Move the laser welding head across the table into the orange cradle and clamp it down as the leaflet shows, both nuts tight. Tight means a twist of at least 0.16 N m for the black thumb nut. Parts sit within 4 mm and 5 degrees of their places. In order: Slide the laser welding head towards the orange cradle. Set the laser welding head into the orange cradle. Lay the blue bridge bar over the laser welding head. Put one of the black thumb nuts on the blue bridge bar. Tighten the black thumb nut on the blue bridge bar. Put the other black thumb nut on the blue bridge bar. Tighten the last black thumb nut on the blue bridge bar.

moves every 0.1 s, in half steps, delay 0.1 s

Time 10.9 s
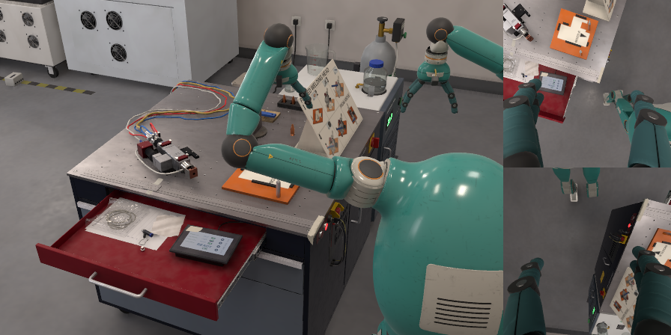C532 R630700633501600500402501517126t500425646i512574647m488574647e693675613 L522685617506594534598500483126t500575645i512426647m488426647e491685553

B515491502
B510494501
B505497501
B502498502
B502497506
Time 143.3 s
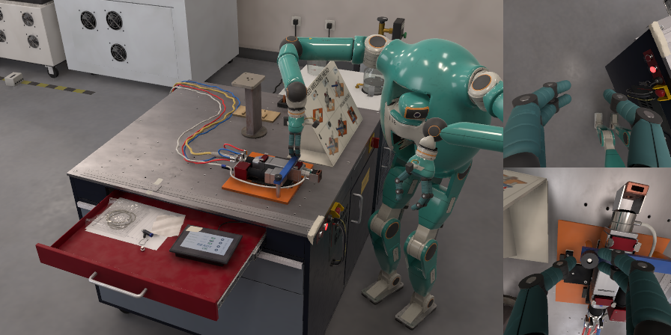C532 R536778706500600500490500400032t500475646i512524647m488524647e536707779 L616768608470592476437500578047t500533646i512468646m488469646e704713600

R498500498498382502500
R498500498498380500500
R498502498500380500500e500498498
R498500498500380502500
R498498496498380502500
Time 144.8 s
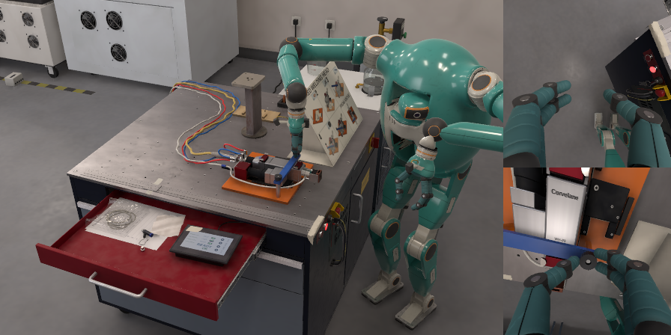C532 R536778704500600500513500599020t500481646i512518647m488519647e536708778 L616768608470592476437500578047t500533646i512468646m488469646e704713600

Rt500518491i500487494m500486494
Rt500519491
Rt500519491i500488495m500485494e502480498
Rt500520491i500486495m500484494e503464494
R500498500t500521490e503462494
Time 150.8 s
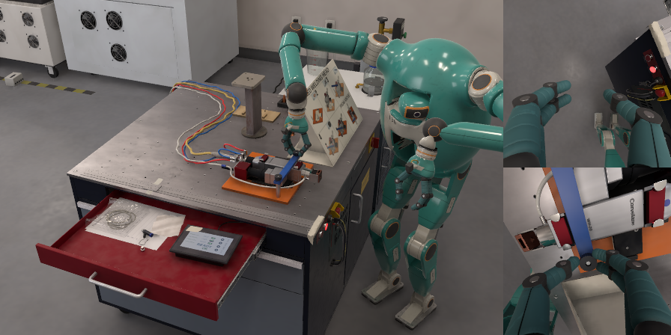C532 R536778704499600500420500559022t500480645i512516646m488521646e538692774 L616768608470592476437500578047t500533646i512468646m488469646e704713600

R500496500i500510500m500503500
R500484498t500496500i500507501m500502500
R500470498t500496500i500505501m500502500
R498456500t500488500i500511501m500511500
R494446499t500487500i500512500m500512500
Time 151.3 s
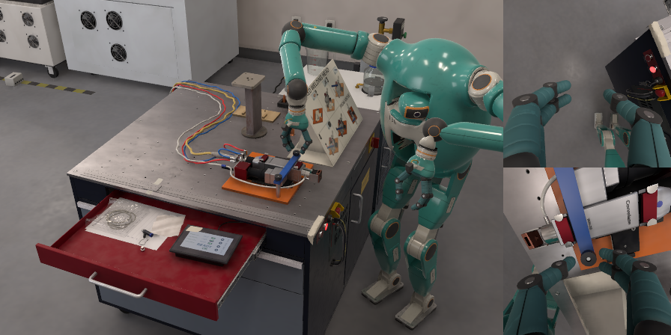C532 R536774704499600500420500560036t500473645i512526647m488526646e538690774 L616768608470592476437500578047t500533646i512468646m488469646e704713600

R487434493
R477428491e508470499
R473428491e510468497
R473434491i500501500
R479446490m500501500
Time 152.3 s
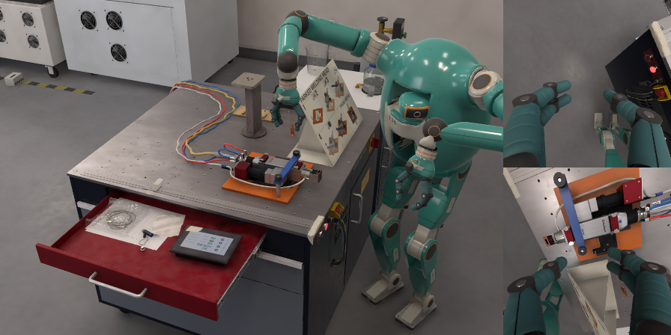C532 R528748701499600500420500560059t500461645i512537646m488537646e541681774 L616768608470592476437500578047t500533646i512468646m488469646e705713600

hold
hold
hold
hold
hold
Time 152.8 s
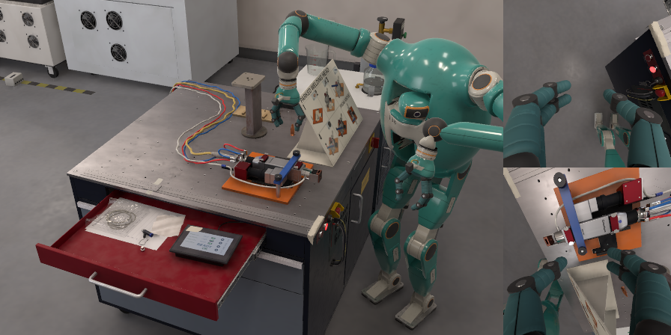C532 R528748701499600500420500560059t500461645i512537646m488537646e541681774 L616768608470592476437500578047t500533646i512468646m488469646e705713600

hold
hold
hold
hold
hold
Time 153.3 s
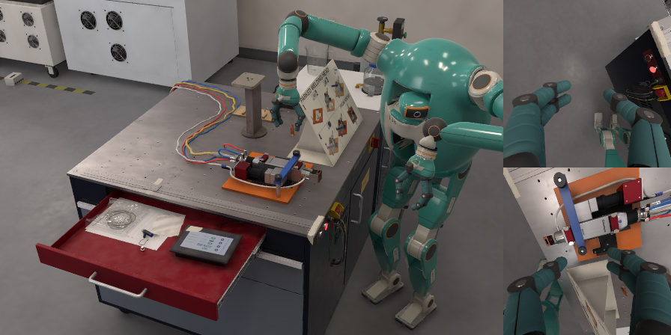C532 R528748701499600500420500560059t500461645i512537646m488537646e541681774 L616768608470592476437500578047t500533646i512468646m488469646e705713600

done
